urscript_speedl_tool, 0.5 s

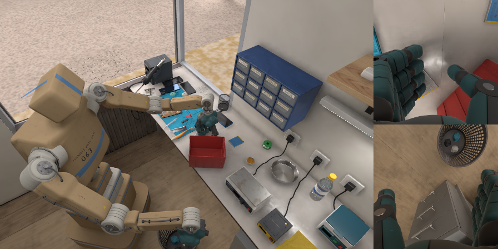R 13 1212 347, 0 100 0, 19 0 98, 156, tips 0 -96 181, 43 93 184, 14 93 184, -14 93 184, -43 93 184. L 137 1177 982, 7 99 -13, 57 -14 -81, 45, tips 0 37 180, 43 -34 184, 14 -34 184, -14 -34 184, -43 -34 184. Camera 1213, 0 74 67, 100 1 0

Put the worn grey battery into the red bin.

speedl(in_tool([-0.001, 0.000, 0.001, 0.00, 0.00, 0.00]), a=5) # right
rq_move(0) # right
set_thumb([0.000, 0.000, 0.000]) # right
set_index([0.000, 0.000, 0.000]) # right
set_middle([0.000, 0.000, 0.000]) # right
set_ring([0.000, 0.000, 0.000]) # right
set_little([0.000, 0.000, 0.000]) # right
speedl(in_tool([-0.002, -0.001, -0.010, 0.02, -0.01, -0.09]), a=5) # left
rq_move(181) # left
set_thumb([0.000, 0.000, 0.000]) # left
set_index([0.000, 0.000, 0.000]) # left
set_middle([0.000, 0.003, 0.001]) # left
set_ring([0.000, 0.000, 0.000]) # left
set_little([0.000, 0.000, 0.000]) # left
